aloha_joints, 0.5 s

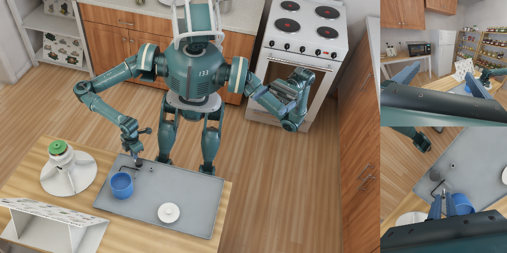R joints 73 51 -81 115 -101 91 -80, 403 -201 146, -1 0 -100, 60 80 0, 12. L joints 39 56 33 121 -80 82 -6, 376 329 578, 78 -62 -7, -62 -76 -17, 110. Torso joints 398. Base. Camera 1240 172 1394, -65 -9 -76, -18 98 4
[0.686, 0.984, 0.578, 2.118, -1.403, 1.432, -0.111, 1.00, 1.276, 0.899, -1.416, 2.012, -1.760, 1.580, -1.400, 0.11, 0.398, 0.000, 0.000, 0.000]

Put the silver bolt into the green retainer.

[0.689, 0.987, 0.575, 2.116, -1.402, 1.431, -0.109, 1.00, 1.413, 1.141, -1.315, 1.865, -1.593, 1.704, -1.860, 0.00, 0.397, 0.000, 0.000, 0.000]
